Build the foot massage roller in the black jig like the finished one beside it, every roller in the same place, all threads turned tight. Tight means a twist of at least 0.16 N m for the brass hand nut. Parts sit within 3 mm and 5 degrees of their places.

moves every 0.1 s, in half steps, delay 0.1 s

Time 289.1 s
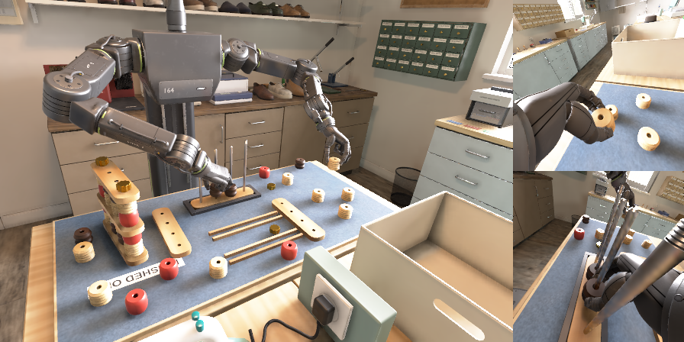C527 R476614446488591539596501527030t513517604i520560605m505560605r491536547l482535543e391545424 L572599473485587453404500529030t513485605i520443605m505442605r492464547l482465543e553545575

R497496498t500499500i500501500m500501500 L462478493501514498500
Rt500499500m500501500 L433464488501526498500
R498496496t500499500i500502500m500502500 L408450482501534498500
R502490485t500498500i500502500m500502500 L385440478501544498500
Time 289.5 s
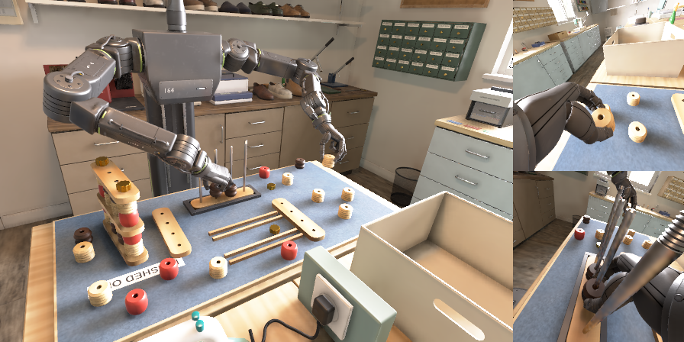C527 R476613446488591539596501528035t513514605i520562605m505562605r491536547l482535543e391545424 L563594472480587455409500541030t513485604i521443605m505442605r492464547l482465543e553543576

R505480468t500495500i500505500m500505500r500499501l500499501 L373432475503548499500
R502462443500502500500t500491500i500511500m500510500l500500502 L365430473504552498500
R492444423500506500500t500491500i500511500m500510500r500499505l500499503 L360428472504554498500
R459430413500512500500t499495500i500506500r500499504l501497504 L358428473502554497500
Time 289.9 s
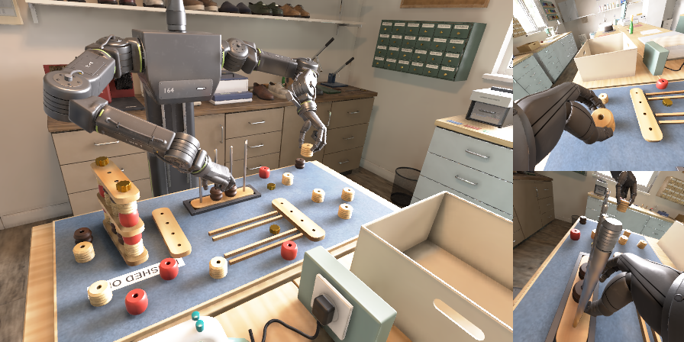C527 R476608438488591539596501527053t513506605i520573606m505572605r492535549l481535545e391543424 L541583467470588464424501565030t513485604i521443605m505442605r492464547l482465543e554543573

R426422414503518499500l501498504e425458497 L358428473501556498500e510510436
R402418418503522499500r500500502l501499503e405454503 L355432474501556498500e510512422
R392416419503522499500l500500502e401456510 L353440473501556498500e508514409
R391416421504522500500r500500502e404460517 L360454472501552498500
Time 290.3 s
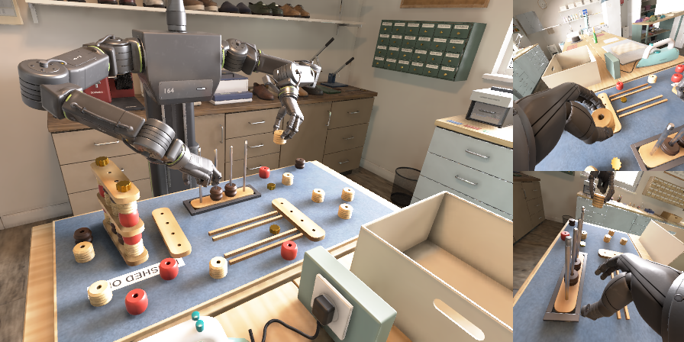C527 R463595423493591541599500516057t512504605i520574606m505574605r492534553l482532549e376536424 L517572463462589475448501585030t513485604i521443605m505442605r492464547l482465543e555546561

R392418419504522500500l500500501 L374470476501548498500
R393418422504524500500r500500502 L402488481501538498500
R393418422503524502500 L428498487499528497500
R393416422503522502500 L456502495500516500500
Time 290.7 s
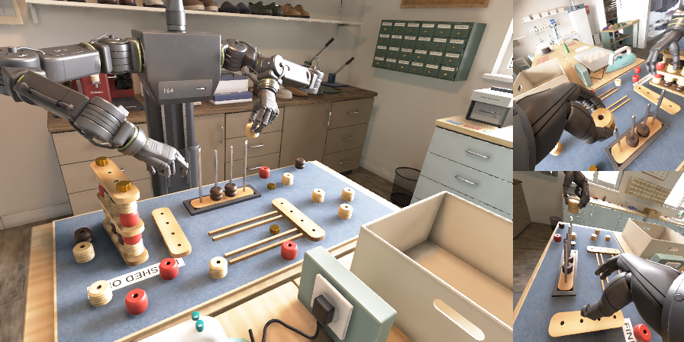C527 R445581409499590543600500502057t512504605i520574606m505574605r492534555l482532550e361531428 L499569459459590486469501595030t513485604i521443605m505442605r492464547l482465543e555549547

R393418422502522501500e451474524 L479502499500508500500
R390426420503524499500e456476523
R386442418504528500500
R386482418504532500500
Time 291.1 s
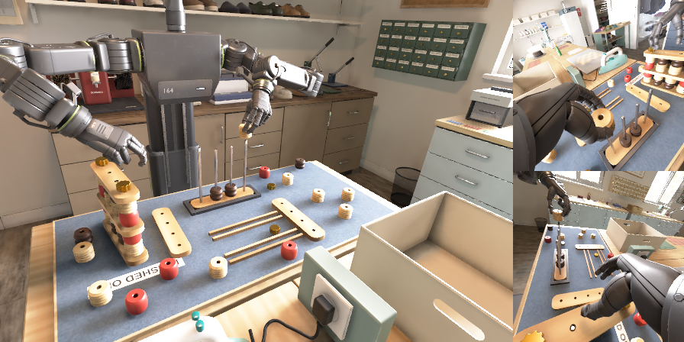C527 R427569395506589545599500487057t512504605i520574606m505574605r492534555l482532550e352527433 L496569459458590487473501596030t513485604i521443605m505442605r492464547l482465543e554549545

R393528422504534500500
R413578436504534500500
R433616453503530499500
R454640468503528499500e505542499
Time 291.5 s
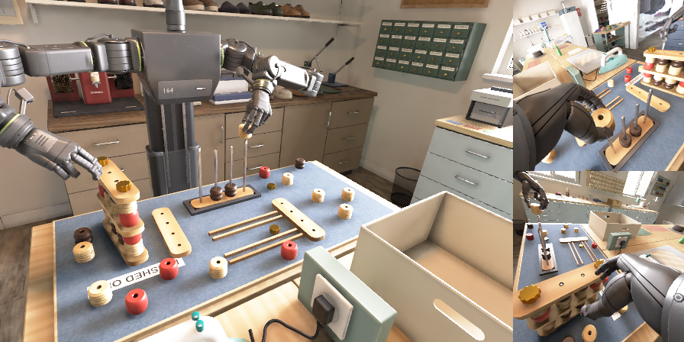C527 R413575385514588545596500471057t512504605i520574606m505574605r492534555l482532550e349529434 L496569459458590487472501596030t513485604i521443605m505442605r492464547l482465543e554550545

R465648477502526501500
R473642484502522501500
R477628488500520500500
R484602492500516500500e518558497
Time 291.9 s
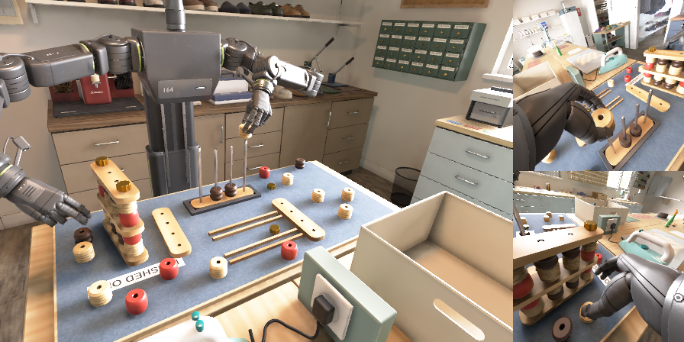C527 R407601380522587545590500456057t512504605i520574606m505574605r492534555l482532550e352539434 L496570459458590487472501596030t513485604i521443605m505442605r492464547l482465543e554549545

R487574495500512500500e515548502
R494542499e511534502
hold
hold
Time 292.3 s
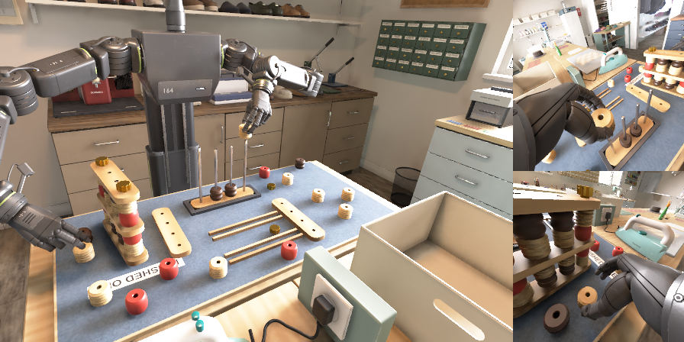C527 R405611379524586544588500452057t512504605i520574606m505574605r492534555l482532550e353546434 L496569459458590487472501596030t513485604i521443605m505442605r492464547l482465543e554550545

R500500504 Lt504468489m499517493
hold
hold
hold
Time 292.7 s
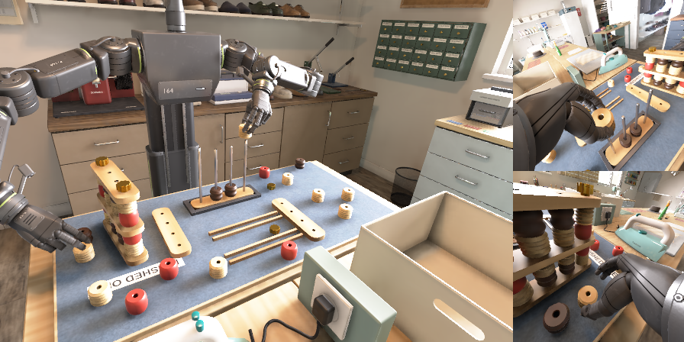C527 R405611379524587544588500452057t512504605i520574606m505574605r492534555l482532550e353546434 L496569459458590487472501596030t515485605i521443605m504442605r492464547l482465543e554550545

hold
hold
R504496505 L501500505t501468489i497516495
hold
hold
